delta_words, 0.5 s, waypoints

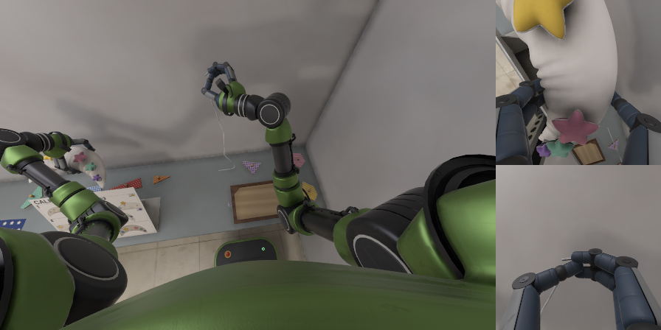R -109 336 493, -55 -17 82, 77 -49 41, 0, tips 0 -3 127, 12 0 129, -12 0 129. L -675 639 363, -5 100 6, 32 -4 95, 84, tips 0 51 145, 12 -52 146, -12 -50 147. Base. Head -8 62. Camera 987, 0 88 47, 100 0 0

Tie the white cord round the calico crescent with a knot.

R left 3 down 1 near 3 tipaway 0 open 1t500515488i500488492m500488492 L right 1 up 1 tipaway 0 close 14t500475498i500523499m500523498 B500500500
